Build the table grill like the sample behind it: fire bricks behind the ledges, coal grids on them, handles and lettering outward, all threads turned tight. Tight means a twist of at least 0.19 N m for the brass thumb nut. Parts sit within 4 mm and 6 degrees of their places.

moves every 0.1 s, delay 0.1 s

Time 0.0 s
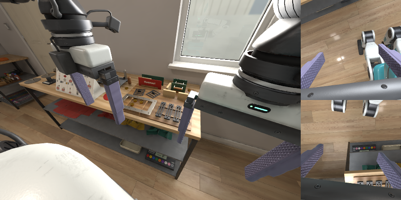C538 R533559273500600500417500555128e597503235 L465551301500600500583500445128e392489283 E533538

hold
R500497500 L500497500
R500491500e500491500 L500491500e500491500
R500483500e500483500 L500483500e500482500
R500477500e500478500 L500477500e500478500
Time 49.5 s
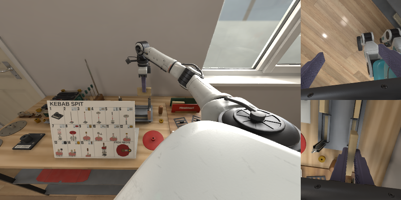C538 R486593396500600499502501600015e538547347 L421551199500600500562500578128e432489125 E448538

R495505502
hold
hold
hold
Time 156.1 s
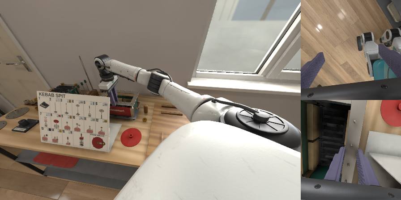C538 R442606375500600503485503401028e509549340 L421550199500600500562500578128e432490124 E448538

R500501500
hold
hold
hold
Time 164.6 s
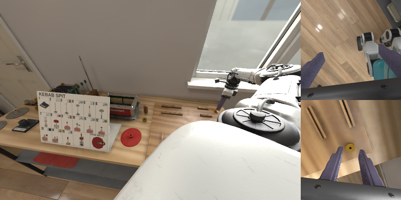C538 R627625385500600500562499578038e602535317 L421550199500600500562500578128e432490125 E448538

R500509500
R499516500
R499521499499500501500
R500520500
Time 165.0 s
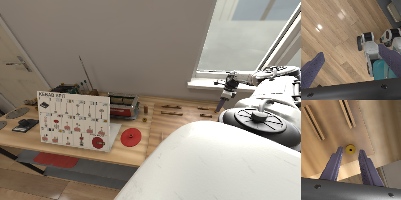C538 R627630384500600500562500578038e601536318 L421550199500600500562500578128e432490125 E448538

R500515501500500500500
R500509501
R500504500
R500502500
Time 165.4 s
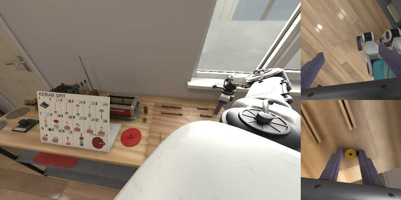C538 R627636385500600500562500578038e598540322 L421550199500600500562500578128e432490125 E448538

hold
hold
R500500500500500500462
hold
hold
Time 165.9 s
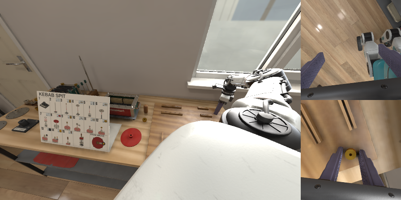C538 R627636385500600500562500578037e598540322 L421550199500600500562500578128e432490125 E448538

hold
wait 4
R500500499
hold
hold
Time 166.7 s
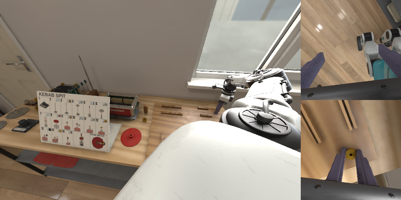C538 R627636384500600500562500578023e598540322 L421550199500600500562500578128e432490125 E448538

hold
R500497500
R500491500
R500480500
R500469500
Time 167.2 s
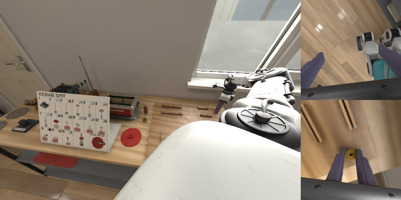C538 R627632384500600500562500578023e599538320 L421550199500600500562500578128e432490124 E448538

R500459500e510487486
R499454499e510486485
R494455498500497500500
R487458498500492500500
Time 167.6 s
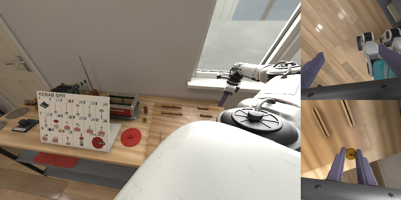C538 R626615384500600500562500578023e603533315 L421550199500600500562500578128e432490125 E448538

R478464496500486500500
R472471494500483501500
R475479495500485501500
R483487497500489501500
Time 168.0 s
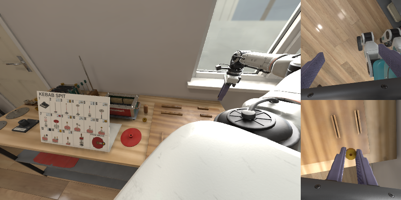C538 R617600383501600501544499590023e606525309 L421550199500600500562500578128e432489125 E448538

R491494499
R497498500499499500500
hold
R500501500500500500500
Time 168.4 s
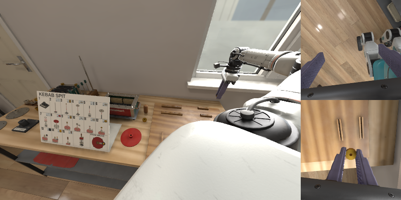C538 R613598382500600500538500593023e606524308 L421550199500600500562500578128e432490125 E448538

hold
B500500501
B500500508
B500500520
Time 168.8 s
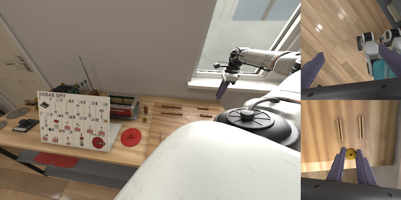C538 R613598382500600500538500593023e607524307 L421550199500600500562500578128e432490125 E448538

R499500500 B500500534
L500500499 B500500547
R498500501 B500500558
B500500566
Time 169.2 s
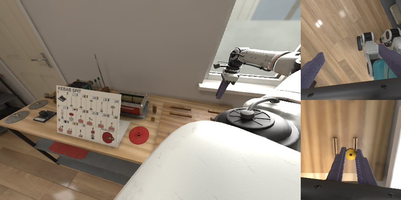C538 R613598382500600500538500593023e606524308 L421550198500600500562500578128e432490124 E448538

B500500570
R500499500 B500500572
B500500571
B500500566
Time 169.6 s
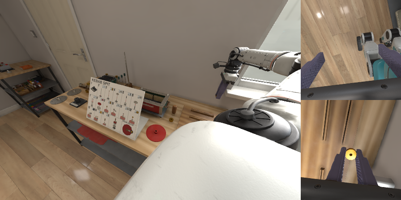C538 R613598383500600500538500593023e609524305 L421550198500600500562500578128e430490127 E448538

B500500558
B500500549
B500500537
R501500499 B500500523
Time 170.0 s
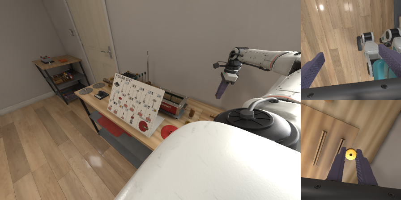C538 R613598383500600500538500593023e606524308 L421550198500600500562500578128e432490124 E448538

B501500509
R502500499 L500500501 B506500501
B515500499
B526500499
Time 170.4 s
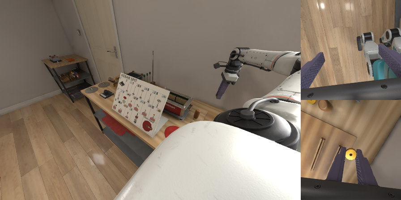C538 R613598382500600500538500593023e607524307 L421550199500600500562500578128e432490124 E448538

B536500499
B545500499
B553500499
B559500499
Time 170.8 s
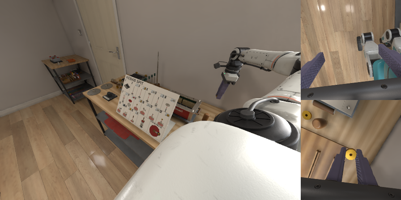C538 R613598382500600500538500593023e608524306 L421550199500600500562500578128e434490123 E448538

B563500499
B565500499
B566500499
B564500499
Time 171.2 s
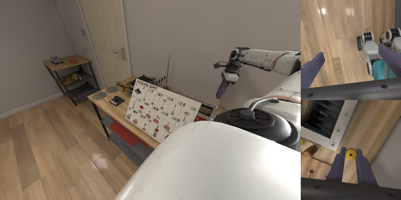C538 R613598382500600500538500593023e609524305 L421550199500600500562500578128e435490122 E448538

B561500499
B556500499
B549500499
B541500499
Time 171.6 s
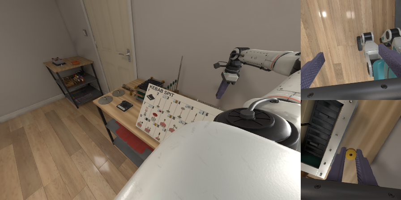C538 R613598382500600500538500593023e609523306 L421550199500600500562500578128e435489123 E448538

B533500499
B523500499
B512500500
hold
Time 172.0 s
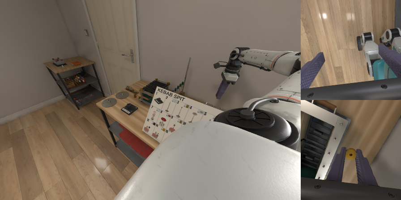C538 R614598382500600500538500593023e607523307 L421550199500600500562500578128e433489124 E448538

hold
hold
hold
hold
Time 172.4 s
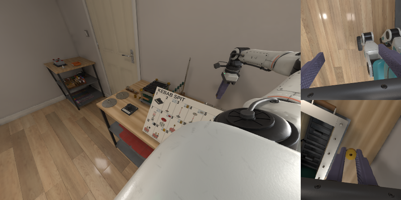C538 R613598382500600500538500593023e606524307 L421550199500600500562500578128e432490125 E448538

R493500498500496500500
R484500496500492500500
R476502494500488500500
R472504494500485500500
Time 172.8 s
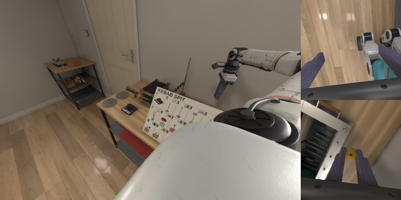C538 R609598381500600500530500595023e607523306 L421550199500600500562500578128e432490125 E448538

R478506495500488500500
R487507497499494501500
R495505499499497501500
hold
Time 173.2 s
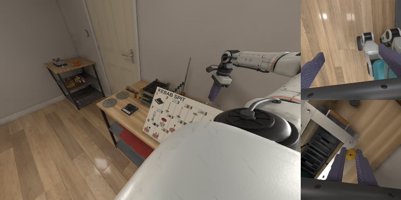C538 R600600379500600500516500599023e607522305 L421550199500600500562500578128e432490125 E448538

hold
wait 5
R498501500
R494502500501500500500
R492505501
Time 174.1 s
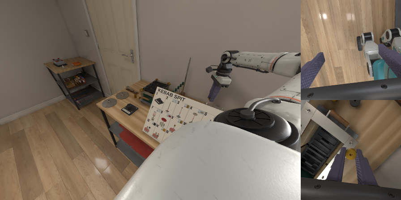C538 R600601379500600500515500599023e607523305 L421550199500600500562500578128e432490125 E448538

R493508501
R495510501
R498508500
hold
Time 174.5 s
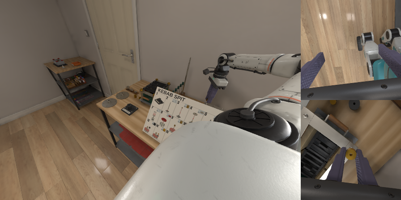C538 R597604380500600500515499599023e607523306 L421550199500600500562500578128e432490125 E448538

R500501500
hold
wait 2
R499501500
R499503500
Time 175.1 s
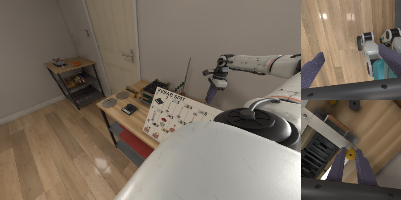C538 R597605380500600501515499599023e607523306 L421550199500600500562500578128e432490125 E448538

R499505500499500499500
R499506500
R500506500
R500505500
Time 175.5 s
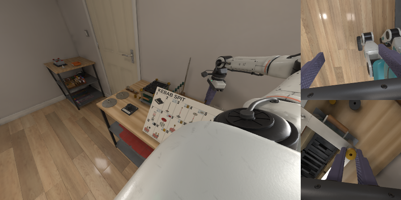C538 R597608380501600500515500599023e607524307 L421550199500600500562500578128e432490125 E448538

R500505500
R500504500
hold
hold
R500502500501525500500e501501499
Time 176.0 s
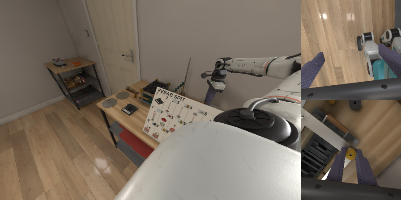C538 R597609380501600500515500599023e607524308 L421550199500600500562500578128e432490125 E448538

R500503500501549500500
R500503500500558500500
R500503500500559500500e498495501
R500503501501559500500
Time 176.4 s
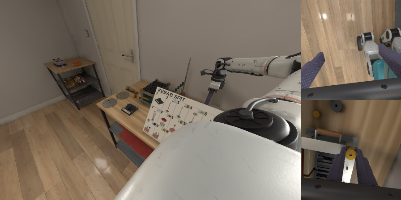C538 R597609380501600500575500567023e606522308 L421550199500600500562500578128e432490125 E448538

R500503501501559500500
R500503501501559500500e499497501
R500503501500559500500
R500503501500558500500
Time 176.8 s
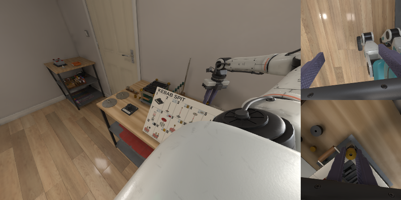C538 R597609380500600500599500484023e605520309 L421551199500600500562500578128e432490125 E448538

R500503501501558500500
R500503501501559500500e498495501
R500503500500559500500
R500503500500559500500
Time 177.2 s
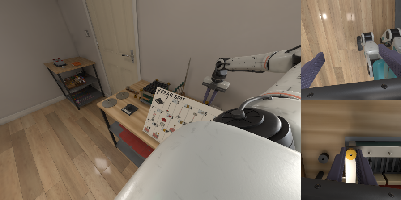C538 R597609380500600500551500414023e604517309 L421551199500600500562500578128e432490125 E448538

R500503500500559500500e496494503
R500503500500559500500
R500503500500559500500
R500503500500559500500e495493504
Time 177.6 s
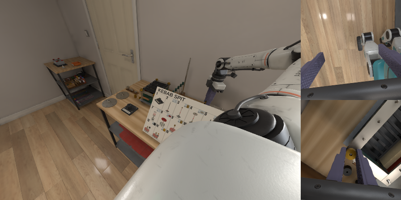C538 R597609380500600500476500403023e603515310 L421550199500600500562500578128e432490125 E448538

R500503500500555500500
R500503500500534500500
R500503500500512500500
hold
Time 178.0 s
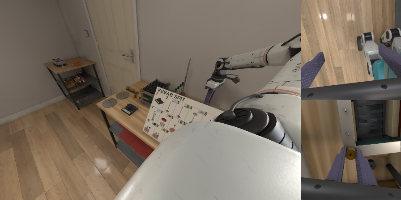C538 R597609380500600500418500443023e601512311 L421550199500600500562500578128e432490125 E448538

hold
R500501500
hold
hold
hold
R500500500
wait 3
R500500500500500500510
hold
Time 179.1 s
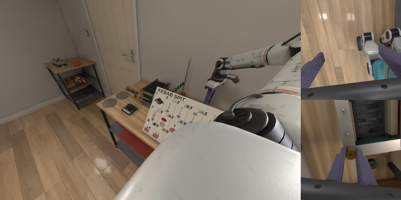C538 R597609380500600500417500445023e600511311 L421550199500600500562500578128e432490125 E448538

hold
hold
R500500500500495500500
R500502500500475500500
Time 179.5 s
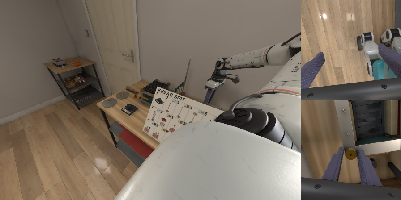C538 R597609380500600500417500445033e600511311 L421550199500600500562500578128e432490125 E448538

R500503500500455500500
R500502500500446500500
R501500500500444499500e506509497
R500500500500444499500
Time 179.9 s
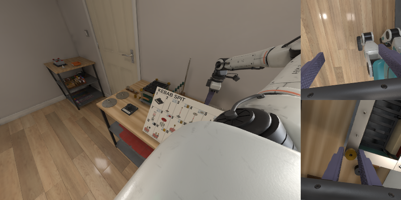C538 R597610380500600500460500408033e602513310 L421550199500600500562500578128e432490125 E448538

R500500500500444500500
R500500500499444500500
R500500500499445500500e504509498
R500500500500445500500
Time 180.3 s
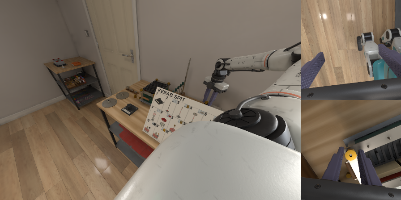C538 R597610380501600500543500409033e603517309 L421550199500600500562500578128e432490125 E448538

R500500500500444500500
R500500500500444500500
R500500500500445500500e503507498
R500500500500445500500
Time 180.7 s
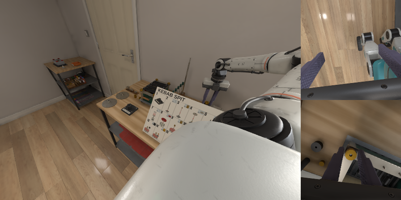C538 R597610380501600500598499482033e605520308 L421550199500600500562500578128e432490125 E448538

R500500500499444500500
R500500500499444500500e502506499
R500501500500445500500
R500500500500445500500
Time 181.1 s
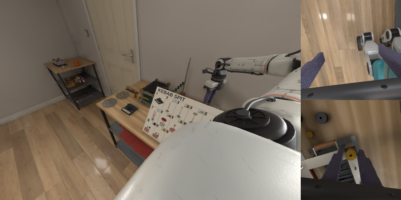C538 R597609380501600500585499553033e606522308 L421550199500600500562500578128e432489125 E448538

R500500500499444500500e502507499
R500500500499444500500
R500500500500444500500
R500500500500445500500
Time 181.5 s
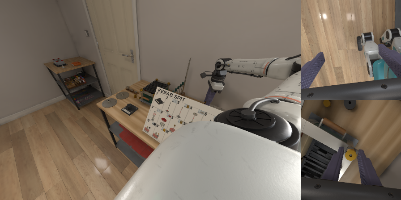C538 R597610380501600500517500599033e607525307 L421550199500600500562500578128e432490125 E448538

R500500500499445500500e501505499
R500500500499444500500
R500500500500444500500
R500500500500444500500e502506498
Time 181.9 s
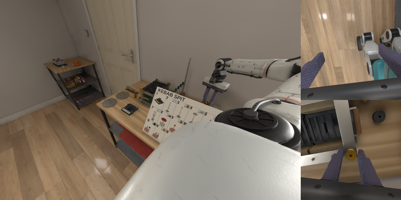C538 R597610380501600500437500578033e607526307 L421550199500600500562500578128e432490125 E448538

R500500500500450500467
R500500500499470500500
hold
R500500500500499500500
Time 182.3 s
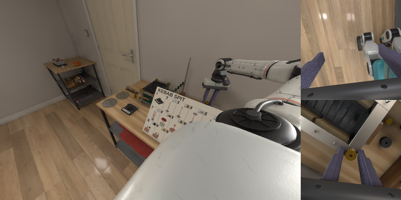C538 R597610379500600500402500521033e608528307 L421550199500600500562500578128e432490125 E448538

hold
hold
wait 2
R500500500500524500500
R500500500500547500500
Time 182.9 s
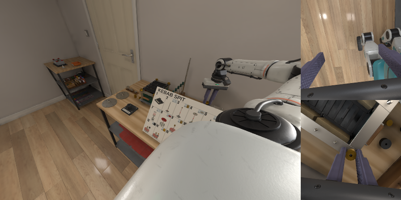C538 R597609380500600500402500520023e608528307 L421550199500600500562500578128e432490125 E448538

R500500500500555500500e500499499
R500500500501555500500
R500500500500556500500
R500500500500556500500
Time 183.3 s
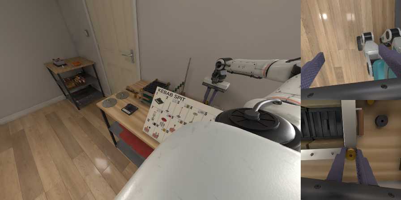C538 R597609380500600500444500583023e607526307 L421550199500600500562500578128e432489125 E448538

R500500500500556499500e499496500
R500500500500556500500
R500500500501555500500
R500500500500555500500e499497500
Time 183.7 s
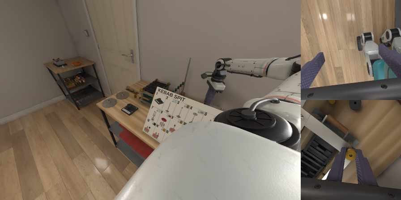C538 R597610380500600500535500594023e606523308 L421550199500600500562500578128e432490125 E448538

R500500500500556500500
R500500500500556500500
R500500500500556499500
R500501500500556499500e498496502
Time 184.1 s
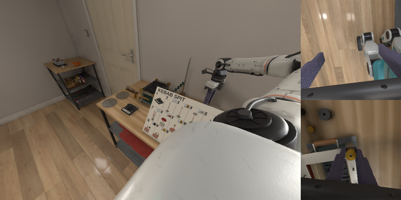C538 R597610380500600500593500536023e605521308 L421550199500600500562500578128e432489125 E448538

R500501500500556500500
R500501500501555500500
R500501500501555499500e498494500
R500501500500556499500
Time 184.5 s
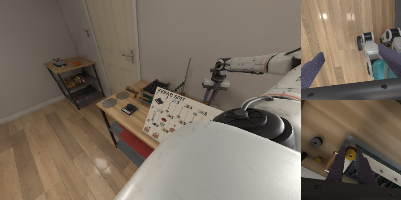C538 R597610380500600500593500464023e605519309 L421550199500600500562500578128e432490125 E448538

R500501500500556500500
R500501500500555500500
R500501500500555500500e497495502
R500501500500556500500
